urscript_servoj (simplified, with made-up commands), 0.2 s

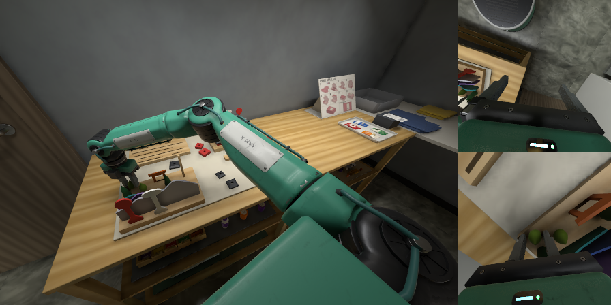R joints 98 -1 -115 57 -70 74 94, 697 55 61, 0 0 -100, -64 -77 0, 37. L joints 116 74 -95 124 107 -102 51, 432 365 255, 0 0 -100, 0 100 0, 110. Torso joints 545. Base. Head -34 39. Camera 126 -46 566, 64 -44 -63, -57 -82 0
right: servoj([1.7033, -0.0201, -1.9996, 1.0026, -1.2236, 1.2855, 1.6404])
right: rq_move(170)
left: servoj([2.0325, 1.2991, -1.6664, 2.1590, 1.8676, -1.7861, 0.8877])
left: rq_move(0)
set_torso([0.545])
set_base([0.000, 0.000, 0.0000])
set_head([-0.6011, 0.6815])

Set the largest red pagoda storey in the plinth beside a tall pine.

right: servoj([1.7345, -0.0101, -1.9867, 1.0168, -1.2140, 1.3111, 1.6382])
set_base([0.000, 0.000, -0.0004])
